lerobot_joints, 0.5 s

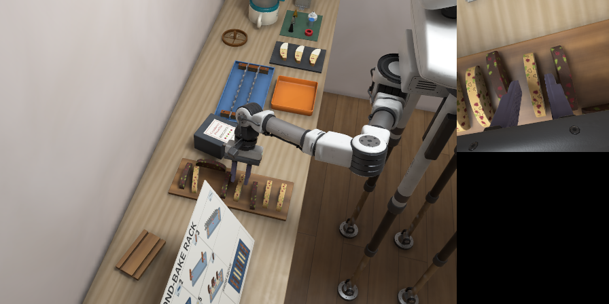R joints -80 104 97 112 100 89 -117, 665 278 928, 3 39 -92, 100 -9 -1, 32. Torso joints 641. Base. Camera 573 1127 2107, 10 -63 -77, -98 -18 2
{"j1.pos": -80.0, "j2.pos": 103.8, "j3.pos": 97.4, "j4.pos": 112.3, "j5.pos": 100.4, "j6.pos": 88.8, "j7.pos": -117.2, "grip.pos": 29, "t1.pos": 640.6, "forward.pos": 0.0, "left.pos": 0.0, "turn_left.pos": 0.0}

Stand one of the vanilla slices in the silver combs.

{"j1.pos": -79.9, "j2.pos": 103.2, "j3.pos": 98.1, "j4.pos": 112.7, "j5.pos": 101.2, "j6.pos": 88.3, "j7.pos": -117.7, "grip.pos": 29, "t1.pos": 640.6, "forward.pos": 0.0, "left.pos": 0.0, "turn_left.pos": 0.0}
